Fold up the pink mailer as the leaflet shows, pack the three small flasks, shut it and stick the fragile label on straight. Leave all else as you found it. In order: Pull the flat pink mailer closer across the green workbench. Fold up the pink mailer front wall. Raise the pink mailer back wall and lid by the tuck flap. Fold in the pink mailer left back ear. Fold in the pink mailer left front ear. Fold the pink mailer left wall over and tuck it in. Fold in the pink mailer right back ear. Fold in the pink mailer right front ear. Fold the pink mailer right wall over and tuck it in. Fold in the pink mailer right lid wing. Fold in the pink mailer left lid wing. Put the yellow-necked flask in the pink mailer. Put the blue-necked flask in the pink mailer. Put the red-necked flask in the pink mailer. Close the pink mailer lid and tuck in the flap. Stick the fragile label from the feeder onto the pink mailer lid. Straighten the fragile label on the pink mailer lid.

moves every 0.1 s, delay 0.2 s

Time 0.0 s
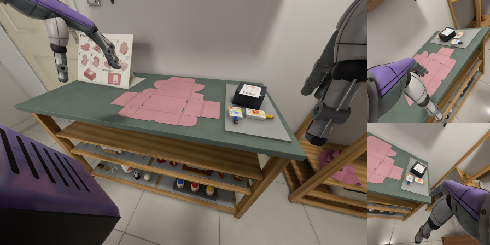C539 R538518280500600500561500579096t515488623i521606624m504606625r487607622e587487224 L445521326500600500439500420096t515512623i521394624m504394625r487393622e385527286 E537539

hold
R500498500 L500498500
R499494499e500499503 L500494499e502497503
R499488499e500497505 L499488499e502493504
R499482499e499492505 L499482499e501487504
R500478500e498487503 L499478500500500500500e502482504
R500473500e497484502 L500473500e503478505
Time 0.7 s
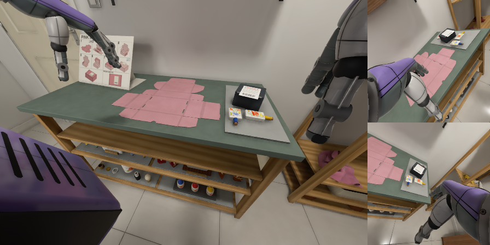C539 R538517281500600500561500579096t515488623i521606624m504606625r487607622e587490226 L446520327500600500439500420096t515512623i521394624m504394625r487393622e387529289 E537539

R500474500e497484501 L500474500e502477504
R500478500e497485501 L500478500500500500500e501480502
R500481500501500499500e498485500 L501480500e500481500
R500480500e498484500 L500480500e500480500
R500478500e498483499 L500479500e500479500
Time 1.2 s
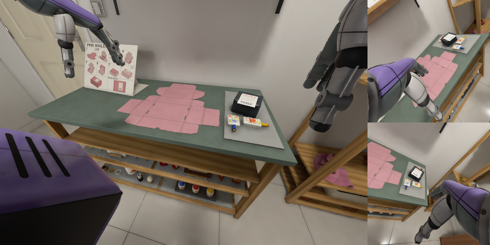C539 R540517283501600500561499579096t515488623i521606624m504606625r487607622e588493229 L448519329500600500439500421096t515512623i521394624m504394625r487393622e390529293 E537539

R500479500e498484500 L500479500e500479500
R500480500e498484500 L500479500e500479500
R500480500e498484500 L500479500e500479499
R500480500e498483499 L500480500e500480499
R500480500e498484500 L501480500e500480500
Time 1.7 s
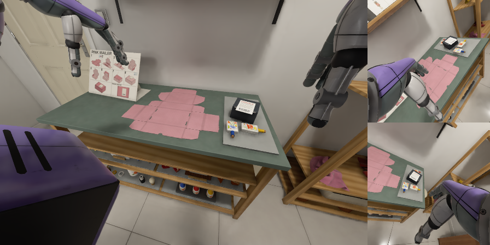C539 R542517285501600501561499579096t515488623i521606624m504606625r487607622e588495231 L450519332501600500439500421096t515512623i521394624m504394625r487393622e392529296 E537539

R500478501e498483500 L501478500e500479501
R500479501e498484500 L500480500e500480500
R501482500e499486500 L500482501e499482499
R500480500e498484500 L500480501e500480500
R500481500e498483499 L500480500e500480500
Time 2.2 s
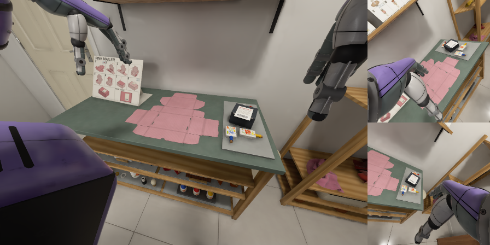C539 R544516287501600501561499579096t515488623i521606624m504606625r487607622e589497233 L451519333500600500439500421096t515512623i521394624m504394625r487393622e393529297 E537539

R500481500e498483499 L500480500e500481500
R500481500e499483499 L500480500e500480500
R500481500e499482499 L500481500e499480499
R501482501e499481497 L500483500e498480497
R501488501499500501500e500486498 L500488500e498485498
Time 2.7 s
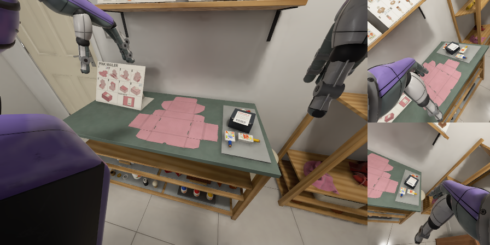C539 R545517289501600501561499579096t515488623i521606624m504606625r487607622e589499235 L453519335500600500439500421096t515512623i521394624m504394625r487393622e394529299 E537539

L501494501e500492499
L501498501500500500500e500498500
Le501500500
hold
hold
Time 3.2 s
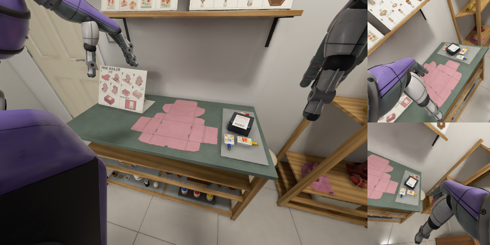C539 R546519290500600500561500579096t515488623i521606624m504606625r487607622e590501235 L454522337500600500439500421096t515512623i521394624m504394625r487393622e395530299 E537539

hold
B500501501
B502505505
B504511511
B505517518
B507522524
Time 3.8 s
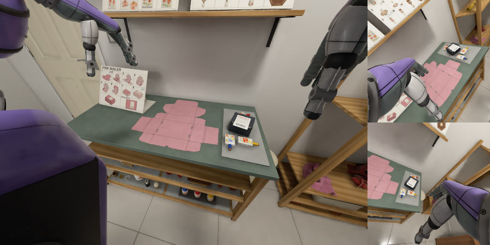C539 R546519290500600500561500579096t515488623i521606624m504606625r487607622e590500236 L454521337500600500439500421096t515512623i521394624m504394625r487393622e394530300 E537539

L498500501 B508526529
B509531533
B510535537
B511537539
B512537541
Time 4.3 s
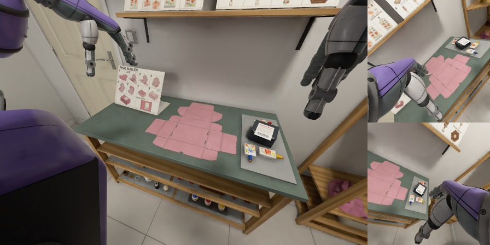C539 R546519290500600500561500579096t515488623i521606624m504606625r487607622e590500235 L453521337500600500439500421096t515512623i521394624m504394625r487393622e394530300 E537539

B512538541
B511538541
B511538541
B510535538
B510533535
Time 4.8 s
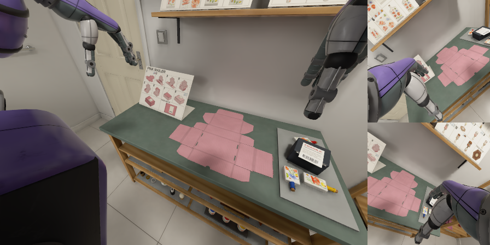C539 R546519290500600500561500579096t515488623i521606624m504606625r487607622e590500235 L453521337500600500439500421096t515512623i521394624m504394625r487393622e395530299 E537539

B509529531
B508525527
B506519521
B504514515
B502508509
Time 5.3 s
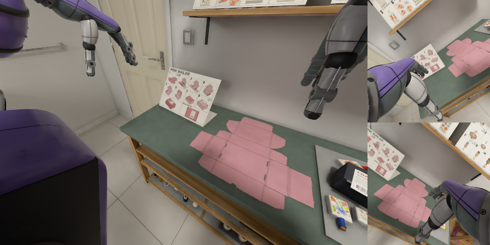C539 R546518290500600500561500579096t515488623i521606624m504606625r487607622e590500234 L454521337500600500439500421096t515512623i521394624m504394625r487393622e395530299 E537539

hold
hold
hold
hold
hold
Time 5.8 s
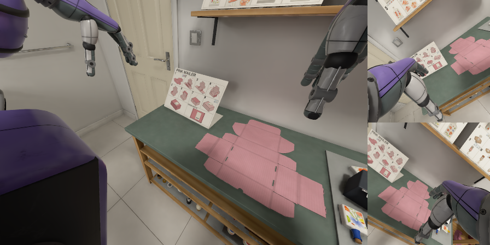C539 R546518290500600500561500579096t515488623i521606624m504606625r487607622e590500235 L454521337500600500439500421096t515512623i521394624m504394625r487393622e395530300 E537539

E499500
E487504
E464510
E443515
E439516
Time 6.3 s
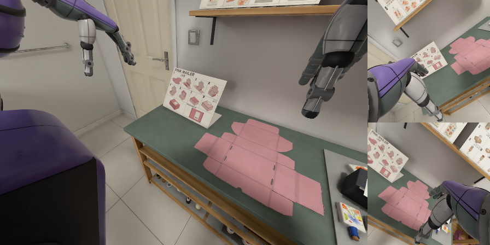C540 R543518293500600500557500582096t515488623i521606624m504606625r487607622e590500239 L449521335500600500443500418096t515512623i521394624m504394625r487393622e392530295 E534539

E455512
hold
hold
hold
hold
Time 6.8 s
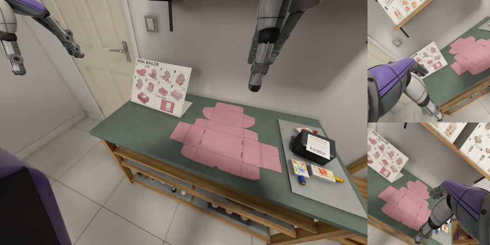C543 R528517301500600500538500592096t515488623i521606624m504606625r487607622e585499259 L427519322500600500462500408096t515512623i521394624m504394625r487393622e379528271 E522543

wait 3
L498501502500499499500
L493504506500497498500
L485509511500494496500
L478514516500492493500e500522497
L472521522500489491500e501530497
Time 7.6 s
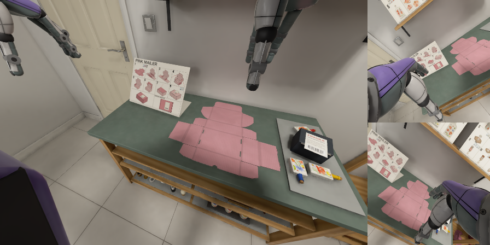C543 R528517302500600500538500592096t515488623i521606624m504606625r487607622e584499259 L424521324503600500466501406096t515512623i521394624m504394625r487393622e379530270 E522543

L469530527499487489500e504536499
L468541531498486489500e507541499
L472552534497487489500e513546504
L479564538495488489500e520550509
L492573540493489490500e528551515
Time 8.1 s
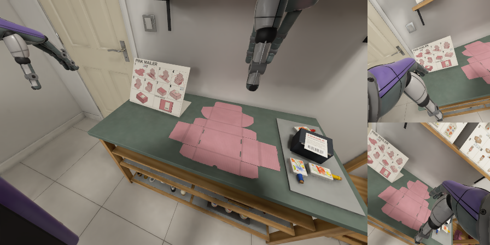C543 R528517302500600500538500592096t515488623i521606624m504606625r487607622e585499260 L410539339522598499487502401096t515512623i521394624m504394625r487393622e382549270 E522543

L509581543492492492500e537551521
L529581544491496494500e545546526
L550579544491500497500e553540532
L569570543491504501500e559532535
L585558540493508504500e565523537
